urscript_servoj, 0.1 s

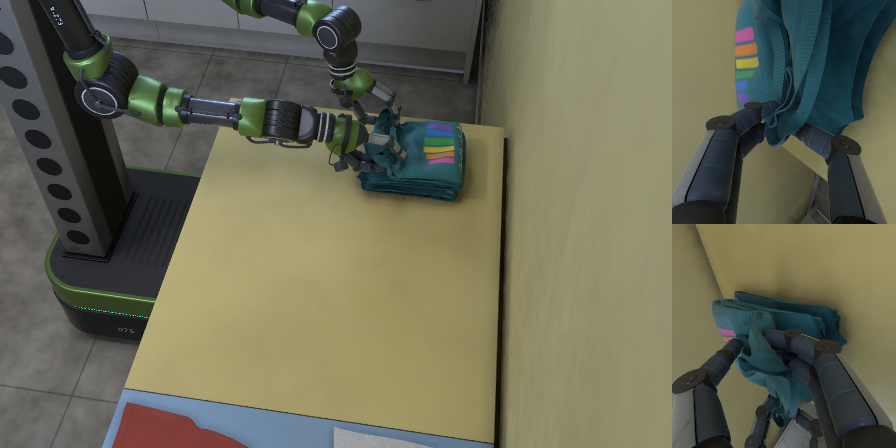R joints -2 5 83 37 -9 148, 688 -176 822, 63 14 -76, -77 -3 -64, 25, tips 0 -55 146, 12 -11 137, -12 -15 136. L joints -26 26 67 4 -82 20, 693 -55 835, 75 -17 -64, -65 -3 -76, 0, tips 0 5 138, 12 -13 147, -12 -11 146. Torso joints 627. Base. Camera 777 -1295 1994, -10 63 -77, 99 16 0
servoj([-0.0288, 0.0854, 1.4461, 0.6480, -0.1626, 2.5765]) # right
rq_move(204) # right
set_thumb([0.000, -0.055, 0.146]) # right
set_index([0.012, -0.011, 0.137]) # right
set_middle([-0.012, -0.015, 0.136]) # right
servoj([-0.4481, 0.4563, 1.1759, 0.0682, -1.4246, 0.3436]) # left
rq_move(255) # left
set_thumb([0.000, 0.005, 0.138]) # left
set_index([0.012, -0.013, 0.147]) # left
set_middle([-0.012, -0.011, 0.146]) # left
set_torso([0.627])
set_base([0.000, 0.000, 0.0000])

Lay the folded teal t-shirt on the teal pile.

rq_move(205) # right
set_thumb([0.000, -0.056, 0.146]) # right
set_index([0.012, -0.011, 0.136]) # right
set_middle([-0.012, -0.016, 0.136]) # right
servoj([-0.4481, 0.4571, 1.1750, 0.0682, -1.4243, 0.3436]) # left
rq_move(240) # left
set_thumb([0.000, 0.001, 0.137]) # left
set_index([0.012, -0.025, 0.148]) # left
set_middle([-0.012, -0.023, 0.147]) # left
set_base([0.000, 0.000, 0.0001])
